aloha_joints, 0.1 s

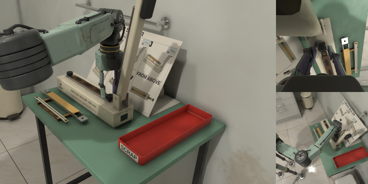R joints 81 105 -89 88 105 -91 137, 677 -322 98, 0 0 -100, -77 64 0, 35. Torso joints 531. Base. Camera 11 -690 477, 83 33 -44, 39 -92 5
[1.411, 1.841, -1.557, 1.540, 1.841, -1.593, 2.394, 0.29, 0.531, 0.000, 0.000, 0.000]

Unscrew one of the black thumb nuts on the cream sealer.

[1.411, 1.875, -1.591, 1.539, 1.876, -1.562, 2.829, 0.11, 0.531, 0.000, 0.000, 0.000]
